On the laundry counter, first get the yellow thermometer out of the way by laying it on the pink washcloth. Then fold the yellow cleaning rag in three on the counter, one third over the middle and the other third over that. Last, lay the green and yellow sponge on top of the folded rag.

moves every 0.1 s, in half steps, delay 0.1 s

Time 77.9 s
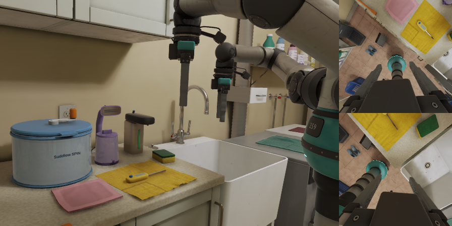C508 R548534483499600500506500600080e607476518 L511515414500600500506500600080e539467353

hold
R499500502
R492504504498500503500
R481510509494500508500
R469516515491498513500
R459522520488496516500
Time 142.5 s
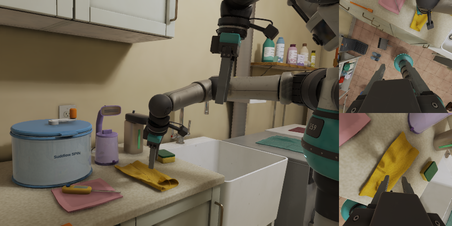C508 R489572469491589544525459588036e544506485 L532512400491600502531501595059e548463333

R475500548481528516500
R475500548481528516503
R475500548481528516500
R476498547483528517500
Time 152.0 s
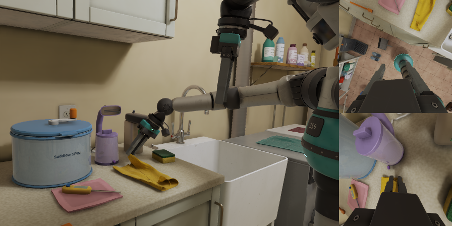C508 R464575499442581491561550561011e565516507 L531512401491600502531501595059e547463333

L472548549502498504492
L466560561503498507500
L461566568503498507495
L460568572503498507500
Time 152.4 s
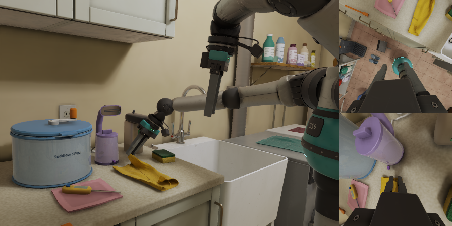C508 R463575499443581491561550561011e565516507 L526522410488599503530501595049e542466342

L460570572503498507495e477524570
L459568571503498507500
L459568571503498507495
L459570571503498510500
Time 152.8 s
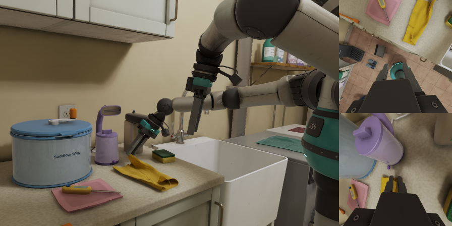C508 R463575499443581491561550561011e565517507 L517537426484599504529501596039e536472357

L459570571503498510495
L460570570503498507500
L461570568503498507500
L463572562
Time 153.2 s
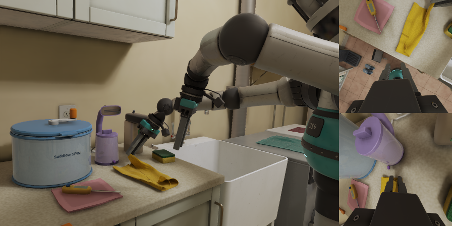C508 R464575499443581491561550561011e565517507 L509552441479598505527501596029e534482373

L465574551502498504500
L469572539
L472568532
L478550521
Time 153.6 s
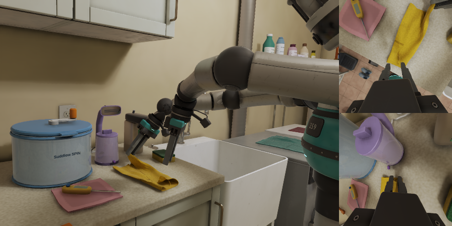C508 R463575499443581491561550561011e565517507 L501568452477597505526501597029e535494386

L488530513
L494514505
hold
hold
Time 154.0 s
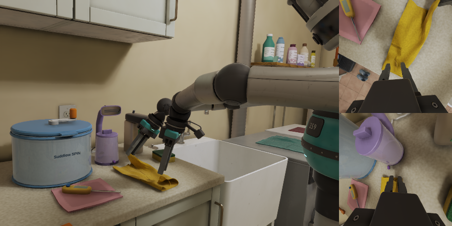C508 R463575499443581491561550561011e565517507 L498575456477597506526501597029e537501391

hold
L499506502
L497514500500500500497
L496524502
L493528503
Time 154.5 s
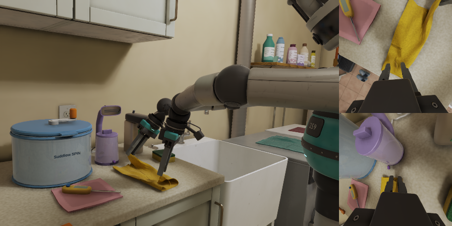C508 R463575499443581491561550561011e565517507 L498577456477597506526501597029e537502392

L495526504
L496518502
hold
L500502500
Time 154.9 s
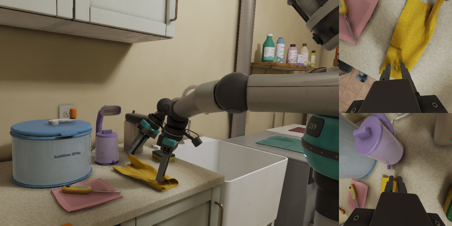C508 R463575499443581491561550561011e565517507 L497582456477597506526500597026e538506394

L500500500500500500485
hold
hold
hold
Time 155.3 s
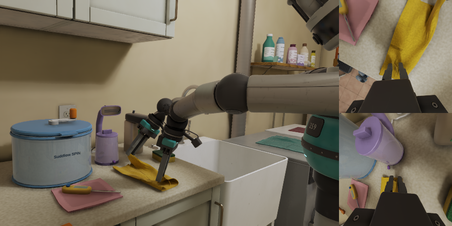C508 R463575499443581491561550561011e565517507 L497582456476597506526501597013e538506394

L500500500500500500489
hold
hold
hold
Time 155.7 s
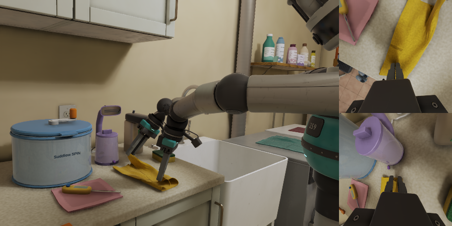C508 R463575499443581491561550561011e565517507 L497582456477597506526501597001e538506394

hold
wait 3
L505496496506494495500
L507492493513484489500
R500502500 L508488489519478487500
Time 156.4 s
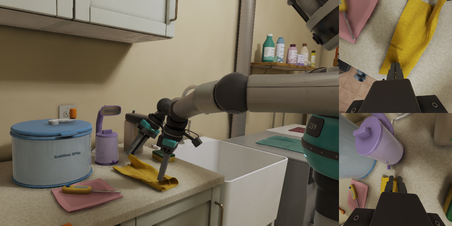C508 R463575499443581491561550561011e565517507 L497582456479597508523497597001e537506392

R500502500 L512488487521476485500
R500504497 L511490485521476485500
R498504496 L509494487522478486500
R496506495 L509496487523478489500
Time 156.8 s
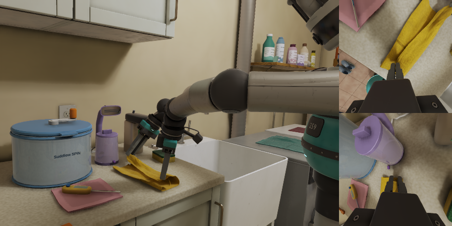C508 R463576499442581491561550561011e565517507 L499579453486597520504481598001e533504382

R496506495 L509496487523478489500
R496506495 L508496486524476488500
R495506494 L504500484524476488500
R491508491503500500500 L501504486524476490500e495506449
